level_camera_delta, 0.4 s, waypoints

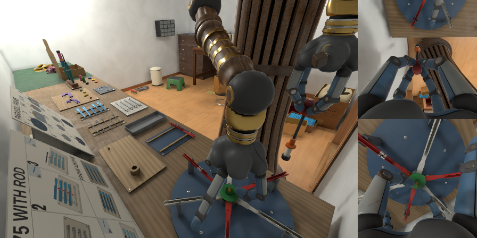R 126 404 278, 0 100 0, 69 0 -72, 28, tips 0 -24 162, 144 0 160, 0 24 162, -146 0 157. L 354 224 405, 0 100 0, -100 0 4, 19, tips 0 18 178, 19 0 178, 0 -20 179, -19 0 179. Base. Camera 484, -2 53 85, 100 5 0

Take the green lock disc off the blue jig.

R499525501499500501499t500500500i503500497m500500500r500500500 L500500500500500500485t500485491i478500487m500523487r522499487 B500500500
